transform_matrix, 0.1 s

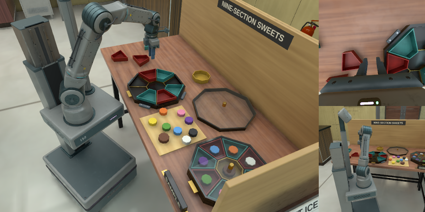R 130 493 91, 0 0 -100, 91 -42 0, 25. Base. Camera 914 -368 790, -46 56 -69, 75 66 3
matrix: 0.419 0.908 -0.002 0.130 0.908 -0.419 0.001 0.493 0.000 -0.002 -1.000 0.091; gripper: 0.025
base: 0.000 0.000 0.000

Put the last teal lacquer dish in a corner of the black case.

matrix: 0.418 0.908 -0.003 0.092 0.908 -0.418 0.005 0.533 0.003 -0.005 -1.000 0.091
